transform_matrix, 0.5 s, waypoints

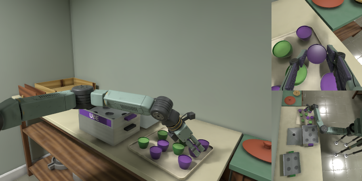R 889 -351 63, 62 -24 -75, -36 -93 0, 52. Base. Camera 265 -701 485, 63 73 -27, 77 -64 2
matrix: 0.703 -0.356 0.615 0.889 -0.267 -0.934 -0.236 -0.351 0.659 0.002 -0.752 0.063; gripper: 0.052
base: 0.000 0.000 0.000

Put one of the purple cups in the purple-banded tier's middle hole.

matrix: 0.711 -0.349 0.611 0.862 -0.260 -0.937 -0.232 -0.272 0.653 0.006 -0.757 0.135; gripper: 0.048
